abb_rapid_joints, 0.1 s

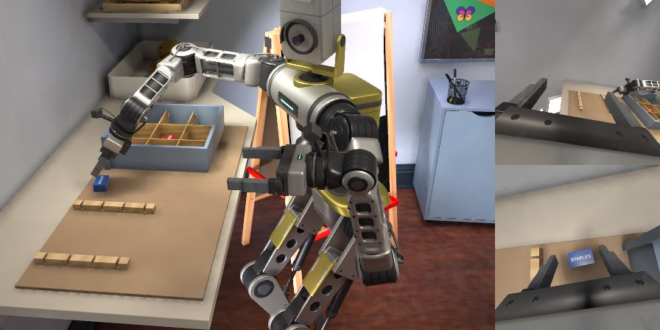R joints 95 48 -106 96 -124 67 80, 580 -283 84, 54 -20 -82, -36 -93 -1, 78. L joints 14 45 52 121 -81 82 -16, 380 377 369, 83 -55 -7, -56 -83 -1, 110. Torso joints 353. Base. Camera 688 1212 859, -31 -82 -48, -93 36 -1
T_ROB_R: MoveAbsJ [94.6,48.5,-106.1,95.8,-123.5,66.6,79.7], vmax, fine, tool0;
T_ROB_R: g_MoveTo 78.3;
T_ROB_L: MoveAbsJ [13.5,45.2,51.8,121.3,-80.7,82.0,-15.7], vmax, fine, tool0;
T_ROB_L: g_MoveTo 110.0;
Set_torso [353.4];
Set_base [0.0,0.0,0.0];

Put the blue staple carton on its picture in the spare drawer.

T_ROB_R: MoveAbsJ [91.3,47.7,-107.0,94.5,-126.6,64.4,81.4], vmax, fine, tool0;
